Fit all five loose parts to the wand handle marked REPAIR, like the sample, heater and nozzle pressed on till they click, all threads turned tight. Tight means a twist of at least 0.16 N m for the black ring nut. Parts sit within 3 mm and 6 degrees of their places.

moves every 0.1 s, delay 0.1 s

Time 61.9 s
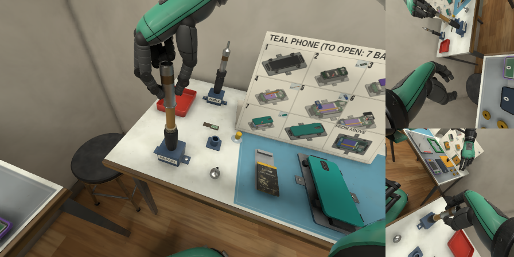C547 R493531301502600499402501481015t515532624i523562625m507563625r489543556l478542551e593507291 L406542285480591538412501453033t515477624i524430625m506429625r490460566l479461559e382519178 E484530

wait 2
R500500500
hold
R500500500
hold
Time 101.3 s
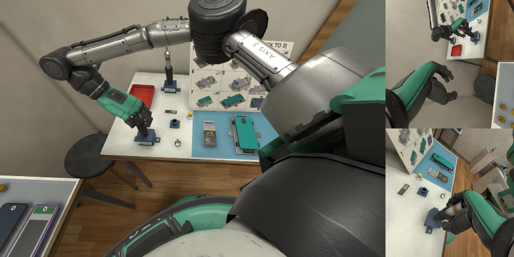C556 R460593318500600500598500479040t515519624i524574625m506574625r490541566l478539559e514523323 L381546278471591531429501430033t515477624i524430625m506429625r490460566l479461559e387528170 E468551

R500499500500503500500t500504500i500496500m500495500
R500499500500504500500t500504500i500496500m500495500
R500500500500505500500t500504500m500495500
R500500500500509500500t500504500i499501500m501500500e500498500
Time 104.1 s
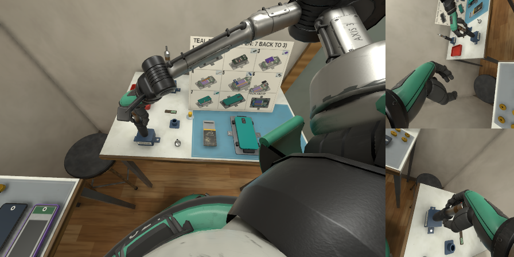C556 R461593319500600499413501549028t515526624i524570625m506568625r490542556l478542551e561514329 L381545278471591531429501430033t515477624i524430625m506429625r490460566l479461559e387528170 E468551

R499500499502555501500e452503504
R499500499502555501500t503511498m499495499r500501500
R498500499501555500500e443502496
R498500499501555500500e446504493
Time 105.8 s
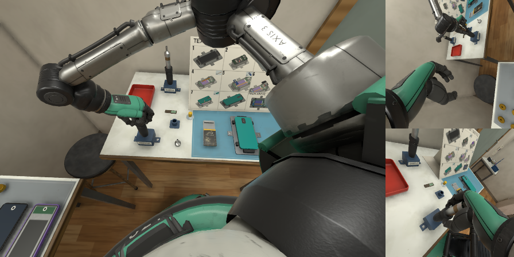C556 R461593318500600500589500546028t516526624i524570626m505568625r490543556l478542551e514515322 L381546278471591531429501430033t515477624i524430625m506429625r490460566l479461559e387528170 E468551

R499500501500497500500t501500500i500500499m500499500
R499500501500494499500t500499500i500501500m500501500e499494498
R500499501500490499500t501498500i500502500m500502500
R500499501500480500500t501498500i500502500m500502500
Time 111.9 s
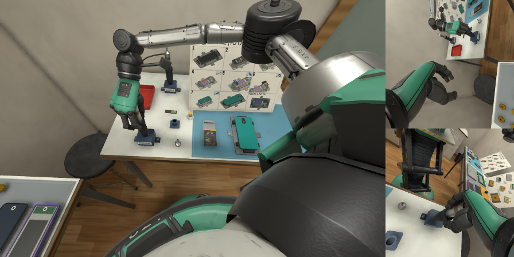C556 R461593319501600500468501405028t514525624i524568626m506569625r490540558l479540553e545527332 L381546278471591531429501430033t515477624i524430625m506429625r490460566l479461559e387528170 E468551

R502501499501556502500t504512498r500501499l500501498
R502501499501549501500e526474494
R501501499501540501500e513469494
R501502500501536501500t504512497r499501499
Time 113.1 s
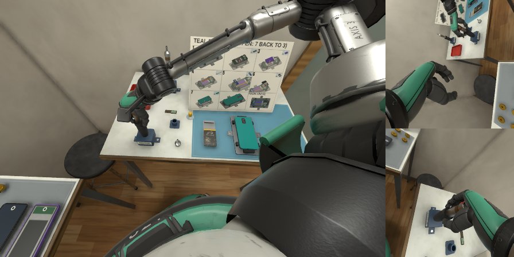C556 R461593318500600499413501550028t515526624i524569626m506569625r490542556l478542551e559513329 L381546278471591531429501430033t515477624i524430625m506429625r490460566l479461559e387528170 E468551

R498500499502557500500e445504502
R498500499501557500500
R499499499501550500500e450508495
R499499499501541500500
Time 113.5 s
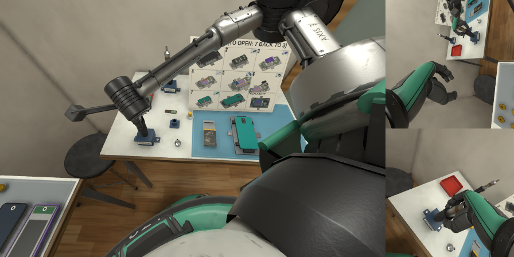C556 R461593318499600499473501596028t514526624i524568626m506569625r490542556l478542551e540516330 L382546278471591530429501430033t515477624i524430625m506429625r490460566l479461559e387528171 E468551

R500499500501525499500t507511498m499493498r500501499
R501499499500511499500
hold
hold
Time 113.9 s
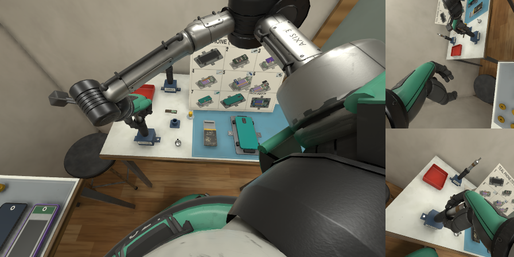C556 R461593318500600500512500599028t516526624i524567626m506570625r490543556l478542550e531518329 L382545278471591531429501430033t515477624i524430625m506429625r490460566l479461559e388528170 E468551

Rt500510498
Rt500516496i498492498m500490497r500500501l500500501
R502500499500501500500t501526491i498487496m500485494
R502500500500504500500t502529489i498485495m500483493
R502500500500507499500t501529489i497484495m499482493
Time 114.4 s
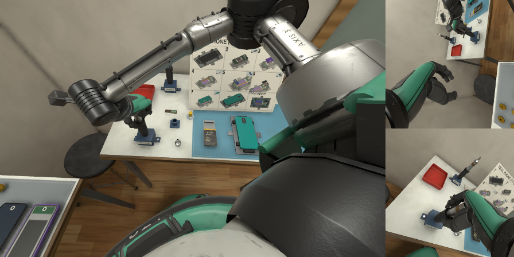C556 R461593318500600500513500599026t518527624i524567626m506570625r490543556l478542551e530518329 L382545278471591531429501430033t515477624i524430625m506429625r490460566l479461559e388528170 E468551

R502499499500511499500r500500499
R502499499500517500500e487503496
R503500499500523500500t503529489e485500495
R503499499500527500500e480494492
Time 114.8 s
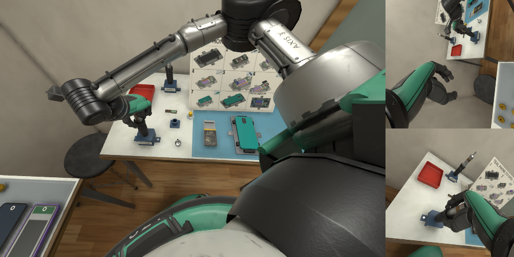C556 R460593318500600500528500596025t515528624i524566625m505570625r490543556l478542551e527520328 L382546278471591530429501430033t515477624i524430625m506429625r490460566l479461559e388528170 E468551

R503500499500529500500e478489490
R503499499500528499500e481492491
R503499498500525499500
R504499497500520500500
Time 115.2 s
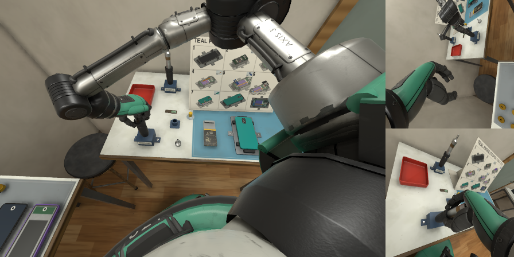C556 R460593319500600500561500579025t513528624i524565625m505570625r490543556l478542551e520517325 L382546278471591530429501430033t515477624i524430625m506429625r490460566l479461559e388528170 E468551

R504499497500514500500
Rt509530489i498487496
hold
Rt511530489i497487496
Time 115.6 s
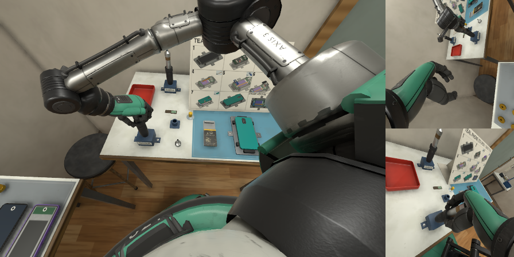C556 R460593319500600501575500566025t511527624i525565625m505570626r490543556l478542551e517519324 L382546278471591530429501430033t515477624i524430625m506429625r490460566l479461559e388528170 E468551

hold
Rt509526491i497489496m500484494
R503500498499500500500t504511498i498495499m500493498
R503500498499499500500t499500500i500501500m500501500
R502499498500496499500t500499500
R502500498500492499500t500499500i500502500m500502500
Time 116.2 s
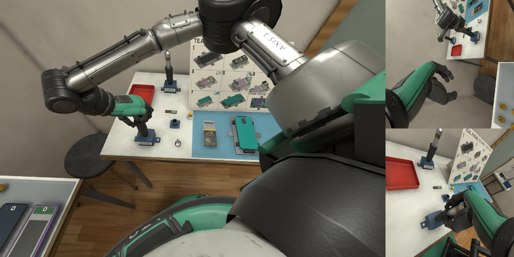C556 R460593319500600500575500566027t512526624i526565625m506571626r490543556l478542551e518519324 L381546278471591531429501430033t515477624i524430625m506429625r490460566l479461559e388528170 E468551

R501500498500481500500t500499500i500501500m500502500e506484500
R501500499500469500500t500496500i499504500m500504500r500500501e511474500
R501499500500461499500t502491500i499508500m500506500r500498503l500500503
R501499500500459499500t502493500i498507500m500504500r500498506l501498505
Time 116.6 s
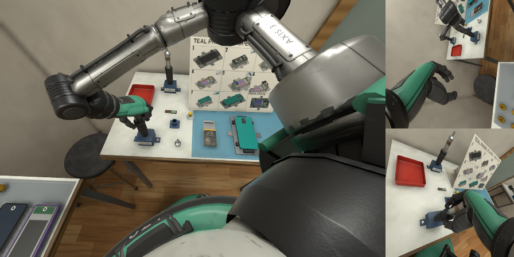C556 R461594318500600500556500583033t512524624i526569626m506574626r490543556l478542551e519513324 L381546278471591531429501430033t515477624i524430625m506429625r490460566l479461559e387528170 E468551

R501499500500460499500t502497500i498504500m501500500r500499504l501497504
R501500500500461500500t502500500r500500502l501498504
R501500500500473500500r500500502l501499503
R501499500500488500500i500499500l500500503
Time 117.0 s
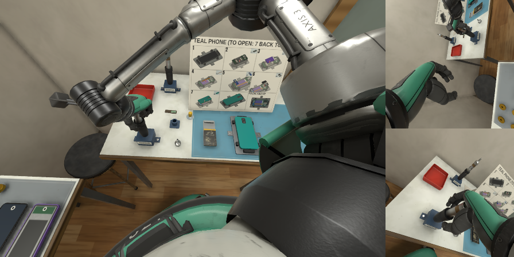C556 R461593318500600500503500600044t514518624i524576626m506576626r490541561l478539556e529509327 L381545278471591531429501430033t515477624i524430625m506429625r490460566l479461559e387528170 E468551

Rr500500502l500500502
R499499500500500500500r500500502
Rr500500502
R500500500r500500502
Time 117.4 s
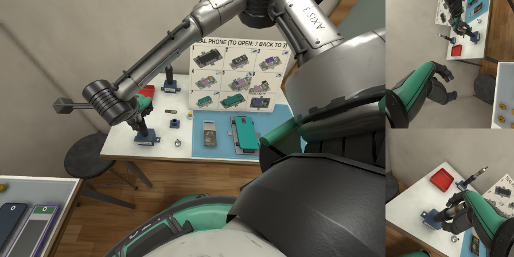C556 R461593318500600500492500600043t515518624i524575626m507576626r490541564l478539559e532508327 L381546278471591531429501430033t515477624i524430625m506429625r490460566l479461559e387528170 E468551

Rt500505500i500494500m500495500
R500500500500502500500m500494500
R500500500500503500500t500505500i500494500m500494500
R500500500500503500500t500504500i500493500m500494500
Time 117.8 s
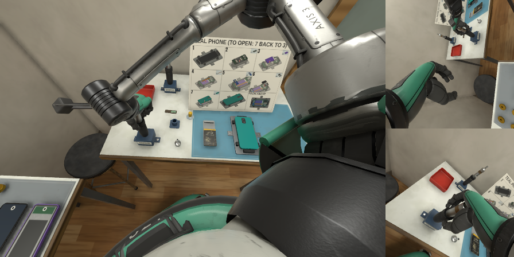C556 R461593318500600500494500600034t515522624i524570626m506571626r490541566l478539559e532508327 L381545278471591531429501430033t515477624i524430625m506429625r490460566l479461559e387528170 E468551

R500500500500503500500t500504500i500493500m500494500
R500500499500503500500t500501500i499499499m500499499
R500500499500503500500t501510498i499494498m500495498r500500499
R500500499500503500500t502522493i498489496m499489495r500500497l501500498
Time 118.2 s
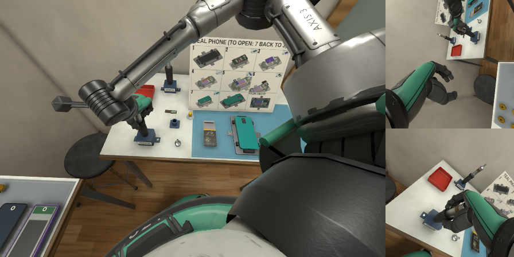C556 R461593318500600500498500600030t515523625i524567626m507569626r490541566l478539559e531509327 L381546278471591531429501430033t515477624i524430625m506429625r490460566l479461559e387528170 E468551

R501499499500504500500t503531489i498483495m499484494
R501499499500506500500r500500497l501501497
R500499499500511500500i497482494m499483493r500500497
R500499500500518501500l501500498
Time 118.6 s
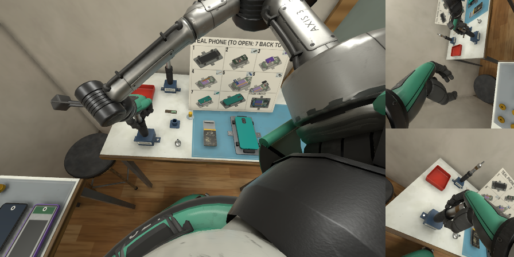C556 R461593318500600500505500600026t514526624i525566625m506568625r490541562l479540557e530509327 L382546278471591531429501430033t515477624i524430625m506429625r490460566l479461559e387528170 E468551

R501499499500523501500t506529489r500500497l500500498
R501499499500527500500e482505495
R501499499500529500500t511529490i496484495r500501497l500500498
R501499499500528500500
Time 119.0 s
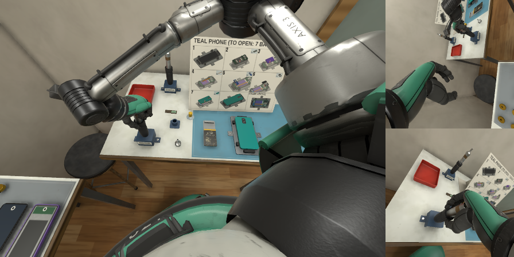C556 R461594318500600500536500593025t510526623i526565625m505569625r490541559l479540554e524512326 L382546278471591531429501430033t515477624i524430625m506429625r490460566l479461559e387528170 E468551

R502499498500525500500m500482493r500501498l500501498
R503499498500520500500
R502499498500514500500t511529489r499501498l500501498
hold
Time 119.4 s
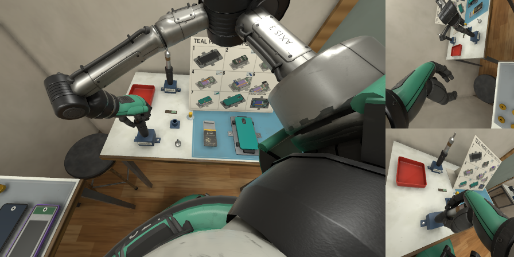C556 R460594319500600501563500578025t515527624i524564625m506569626r490542557l478541552e519515324 L382546278471591530429501430033t515477624i524430625m506429625r490460566l479461559e388528170 E468551

hold
R504500495499501500500t499525491m500480492r500501499l500501499
hold
Rt498521493i498488496m500483493r500501500
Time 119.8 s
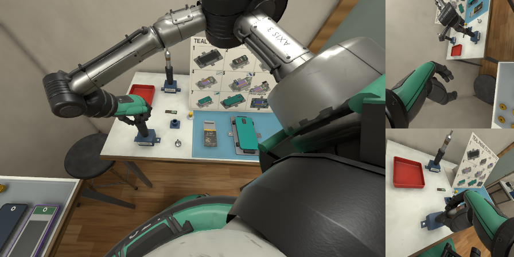C556 R460594319500600501566500575022t521529623i524563625m507569626r490543556l478541551e518516324 L382546278471591530429501430033t515477624i524430625m506429625r490460566l479461559e388528170 E468551

R503499495t499509498i499495499m499493498
R503498495t501500500i500501500m499500500r500499500l500499501
R503498496t500500499m499501500r500499500
R503498496t500499500i499501500m499501500
R502498497t499499499i499500499m499502499
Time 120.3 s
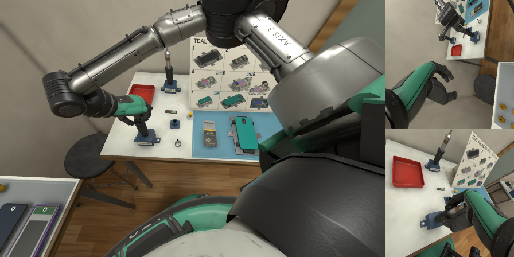C556 R460593319500600500566500575027t522527624i525566626m506571626r490542556l478541551e518516324 L381546278471591530429501430033t515477624i524430625m506429625r490460566l479461559e388528170 E468551

R501497498t499497500i499502499m500504499
R501497499t496489501i499510499m500509500r500499502l501499504
R500496500t493487501i499512499m500506500r500499506l501499503
R500490500500496500500t495492501m500503500r500499505l501499506e502486498
